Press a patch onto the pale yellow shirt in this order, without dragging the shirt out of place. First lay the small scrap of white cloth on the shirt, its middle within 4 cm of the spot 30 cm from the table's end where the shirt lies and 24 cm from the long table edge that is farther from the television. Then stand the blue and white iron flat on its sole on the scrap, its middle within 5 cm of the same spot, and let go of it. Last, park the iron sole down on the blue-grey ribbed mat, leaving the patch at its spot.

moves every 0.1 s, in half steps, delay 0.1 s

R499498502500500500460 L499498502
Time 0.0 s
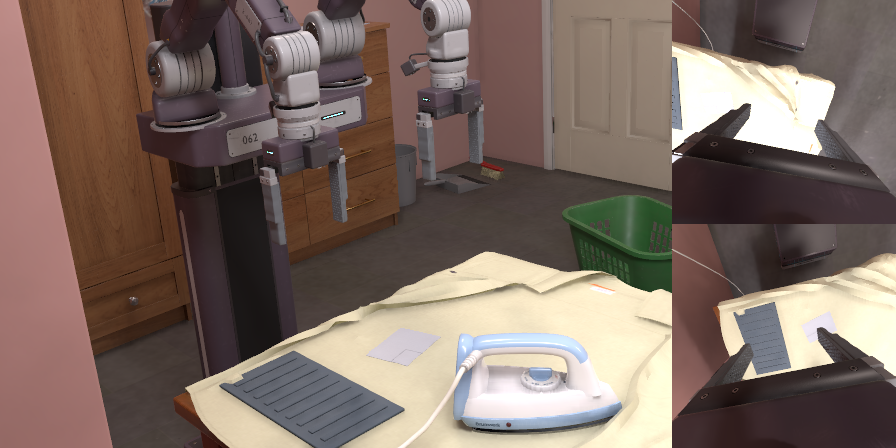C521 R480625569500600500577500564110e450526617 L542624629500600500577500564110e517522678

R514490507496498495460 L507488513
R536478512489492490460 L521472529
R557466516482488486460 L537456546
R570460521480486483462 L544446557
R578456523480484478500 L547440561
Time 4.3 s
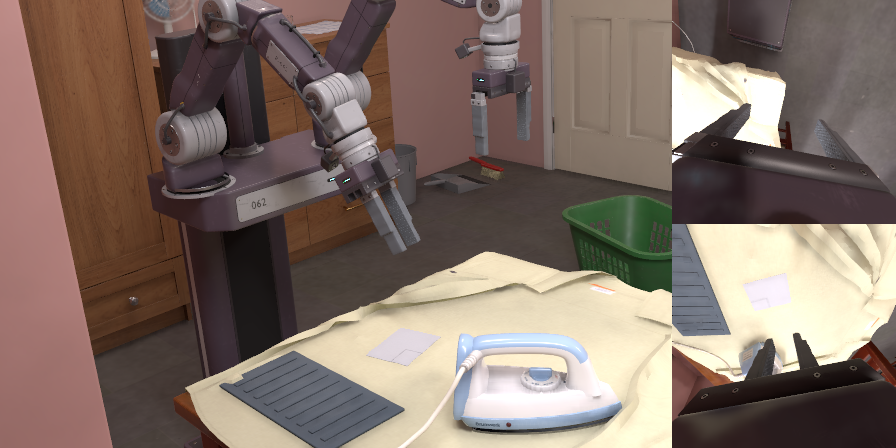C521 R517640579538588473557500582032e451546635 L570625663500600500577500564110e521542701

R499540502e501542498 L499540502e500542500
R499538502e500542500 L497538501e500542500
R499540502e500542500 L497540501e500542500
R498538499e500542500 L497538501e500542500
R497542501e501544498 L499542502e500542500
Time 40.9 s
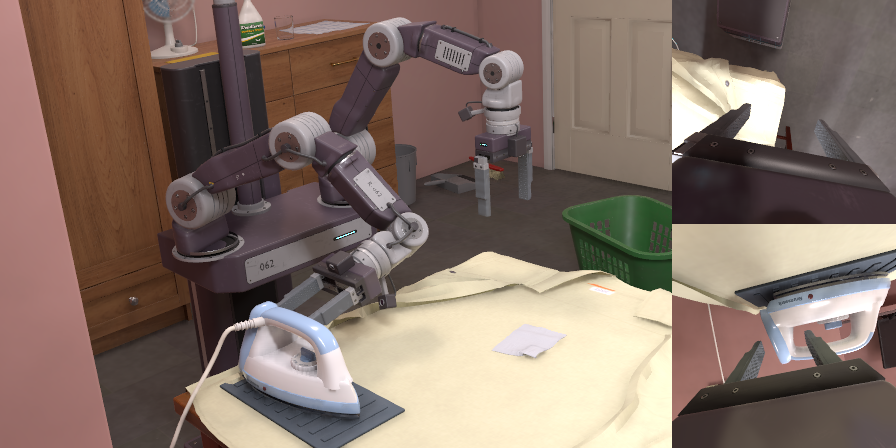C521 R467660563426524438564500423070e475604632 L570655663500600500577500564110e521575702

R529430527
R523430521
R518440516
R511462510
hold
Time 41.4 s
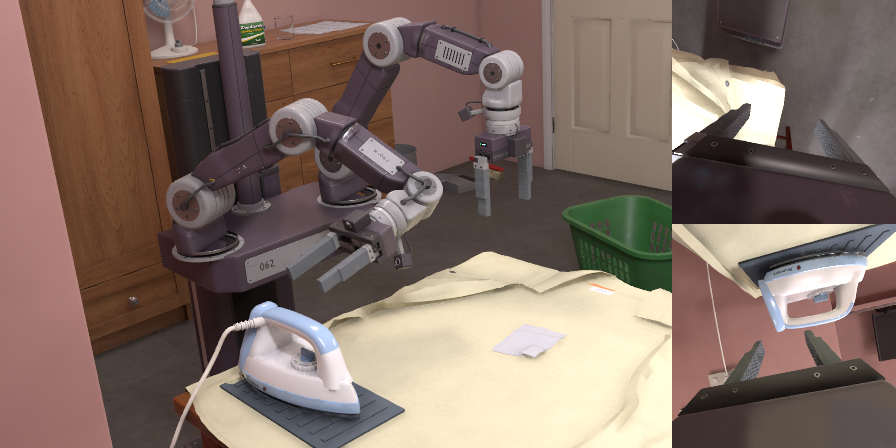C521 R476644570426525438564500423070e475599638 L570655663500600500577500564110e521575702

hold
hold
hold
hold
hold
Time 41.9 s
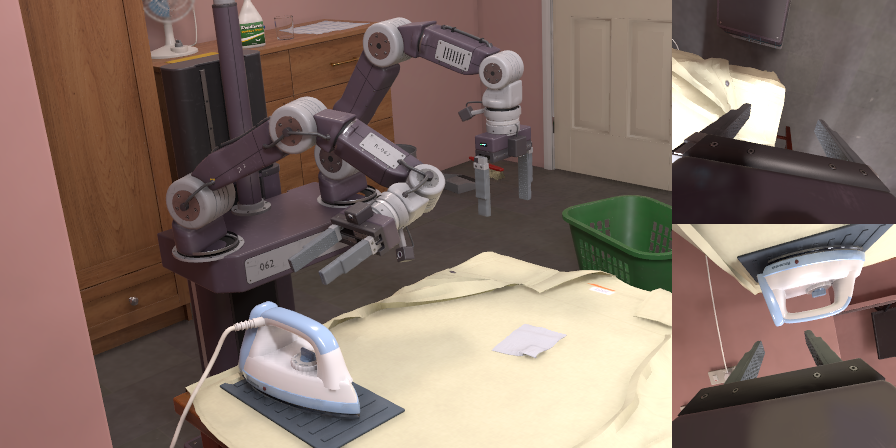C521 R476642571426524438564500423070e475598638 L570655663500600500577500564110e521575702

hold
hold
hold
hold
hold
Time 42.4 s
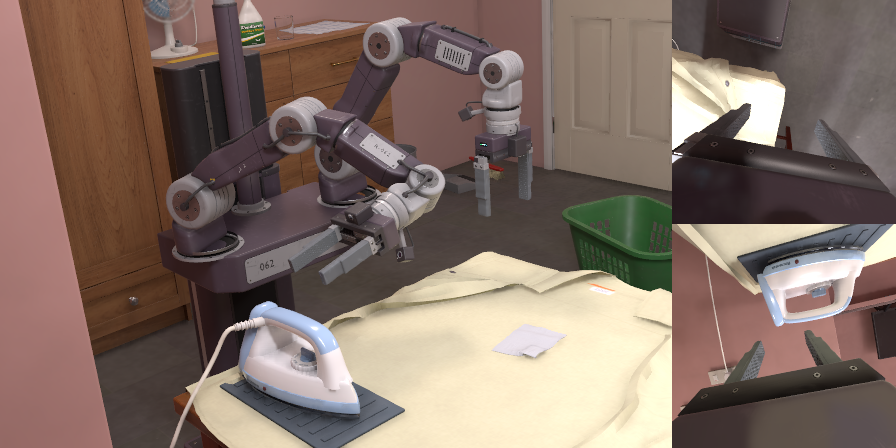C521 R476642571426524438564500423070e475598638 L570655663500600500577500564110e521575702

done
